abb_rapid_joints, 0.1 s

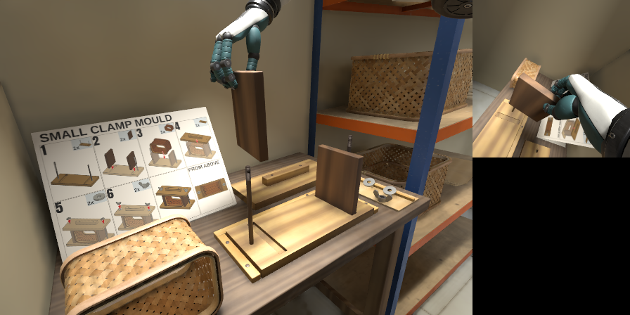R joints 21 76 75 102 -79 -38, 423 -578 346, 0 14 -99, 89 45 6, 12, tips 19 39 124, 23 67 125, 4 65 122, -12 66 121, -27 88 109. Torso joints 436. Base. Camera 436 -78 379, 1 -93 -36, -100 1 -6
MoveAbsJ [21.1,76.2,75.3,102.1,-79.5,-38.2], vmax, fine, tool0;
g_MoveTo 11.9;
Set_thumb [19.0,39.2,124.5];
Set_index [23.0,67.1,124.6];
Set_middle [4.4,65.1,121.5];
Set_ring [-12.3,65.6,121.5];
Set_little [-27.5,87.5,108.8];
Set_torso [436.1];
Set_base [0.0,0.0,0.0];

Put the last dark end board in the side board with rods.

MoveAbsJ [13.0,76.2,74.2,107.6,-75.2,-46.8], vmax, fine, tool0;
g_MoveTo 0.0;
Set_thumb [19.3,69.2,109.9];
Set_index [21.1,52.9,119.7];
Set_middle [4.8,53.8,116.9];
Set_ring [-12.2,66.3,121.5];
Set_little [-27.4,87.5,108.8];
Set_base [-0.1,0.0,0.0];
